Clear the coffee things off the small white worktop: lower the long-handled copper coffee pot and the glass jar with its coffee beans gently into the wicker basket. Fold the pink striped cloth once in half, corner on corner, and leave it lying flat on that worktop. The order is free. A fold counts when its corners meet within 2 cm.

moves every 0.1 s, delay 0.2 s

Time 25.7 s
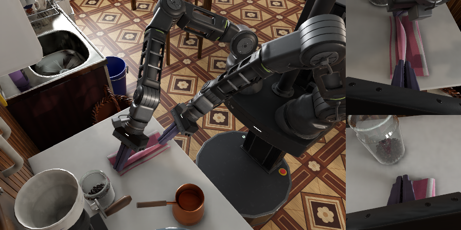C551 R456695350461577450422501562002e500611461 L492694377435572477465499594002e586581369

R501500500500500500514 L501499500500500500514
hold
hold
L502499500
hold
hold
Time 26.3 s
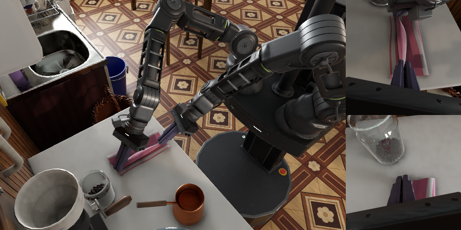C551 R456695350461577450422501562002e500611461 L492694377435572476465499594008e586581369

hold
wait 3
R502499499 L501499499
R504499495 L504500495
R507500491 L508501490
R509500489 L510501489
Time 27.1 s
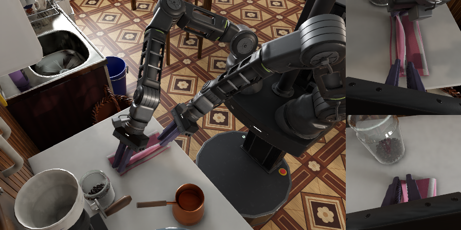C551 R456695350461577449422501562016e500611461 L492694377435572476465499594016e586581369

R510500488 L509500489
R509501489 L509501489
R508502490 L508501490
R506503494 L506503493
R504503496 L504504496
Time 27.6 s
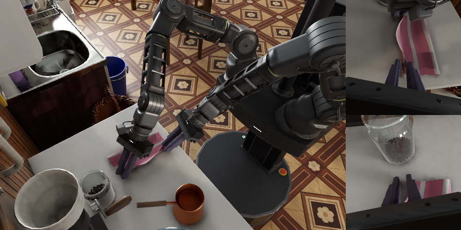C551 R460696344461577450422501562016e500612456 L496695371435572477465499594016e588580366

R502502498
R501499500
R501495500 L501496500
R501491500 L501491500
R501484500 L501484500
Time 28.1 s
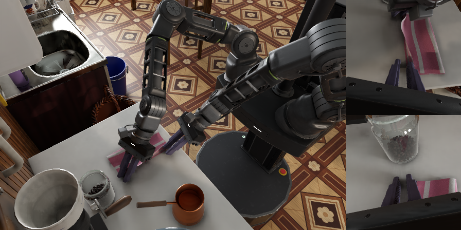C551 R461697342461577450422501562016e499613454 L497696369435572477465499594016e589580364

R501479500 L501479500
R501478501 L501479500e514490507
R501481500e502495503 L501481500e512492506
R501489500e500499501 L501488501
Re500501500
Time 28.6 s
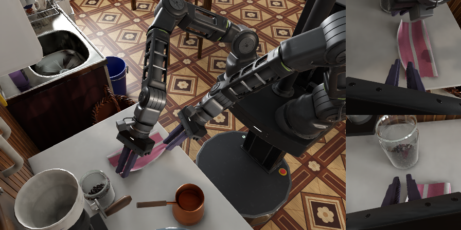C551 R461688342461577449422501562016e501609456 L497687369435572477465499594016e595576366

hold
hold
R495501509500500501484 L495501508500500500484
R490504518 L489504517
R488508521 L486508521
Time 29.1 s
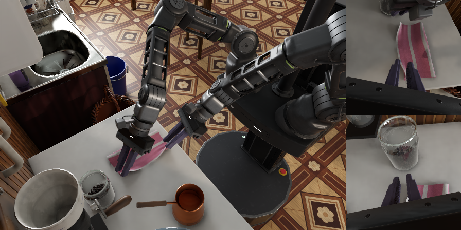C551 R461686342461577449422501562016e501609456 L497686369435572477465499594016e597575366

R490511518 L487510520
R493514510 L493513512
R499516503 L499516504
R505513496 L504513496
R508507491 L507508491
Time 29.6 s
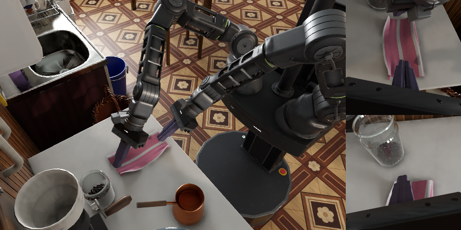C551 R455692351460577449422501562000e501609462 L491692378435572476465500594000e588579371

R509503489 L509503489
R508502490 L509502490
R506503493 L506504492
R504504496 L504505495
L503503498
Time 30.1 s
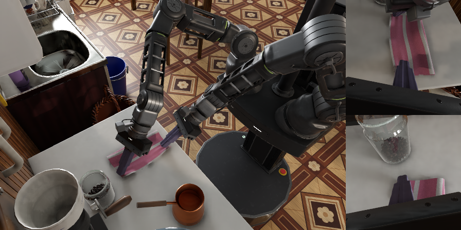C551 R458696346460577450422501562000e500612458 L494696374435572477465499594000e587580368

R502501500
hold
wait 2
R502500500 L501499500
R501497500 L501496500
R501492500 L501491500
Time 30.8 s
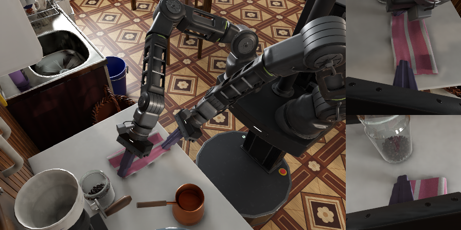C551 R459697346460576449422500562000e499613457 L495697373435572477465499594000e586580367

R501483500e501496503 L501483500
R502476500 L501476500
R501474500 L501474501
R501476500 L501476500
R501485500 L501485500
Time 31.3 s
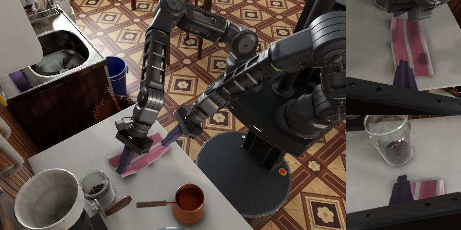C551 R459691345460577449422501562000e500610458 L495690373435572477465499594000e591577368

R501495500
hold
hold
hold
hold
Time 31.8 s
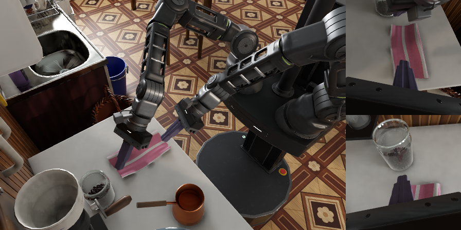C551 R459684345460577450422501562000e502607459 L495684373435572477465499594000e596575368

R502493500500501500540 L507491496500499500540
R504487498500502499540 L515482491500497500540
R510483495499503499540 L525478480500495500540
R516482493498505498540 L532479470500494499540
R521481490497507497540 L535480464500493499540
R524482488496509496540 L537482461500492499540
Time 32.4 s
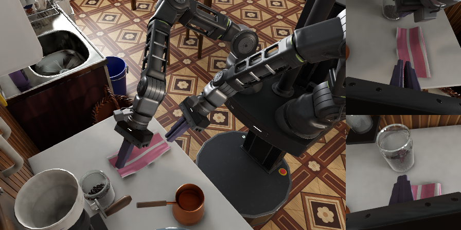C551 R461680345460577450424502565000e503605459 L501678368436572474462499592010e604571366

R526484486496510495537 L537484460501492499540
R527485486496510495500 L536485460501492499540
R527487486496510496500 L536486459500492499540
R527488487496510496500 L536487459500492499540
R527489487496510496500e505499484 L536488458501491498540
